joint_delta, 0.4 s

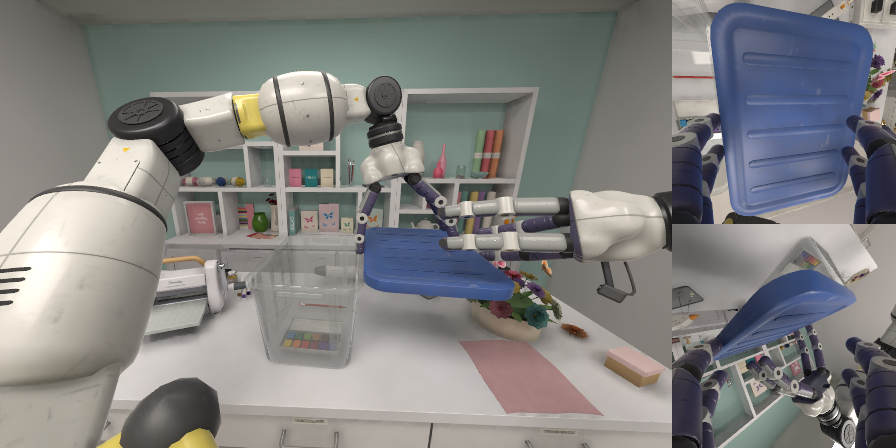R joints 114 29 -94 93 -25 34 66, 686 156 347, 2 95 -31, -92 14 36, 202, tips 29 -116 235, 29 116 235, -29 117 235, -29 -117 235. L joints -31 142 54 87 -44 85 -17, 691 318 317, 14 -19 -97, 57 -79 23, 202, tips 29 117 235, 29 -117 235, -29 -118 235, -29 117 235. Torso joints 484. Camera 143 62 499, 72 65 -25, 67 -74 0

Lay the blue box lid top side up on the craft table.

R423528525495508533427490t500514504i500500500m500500500r500500500 L434503544528456442546491t500500500i500512504m500514504
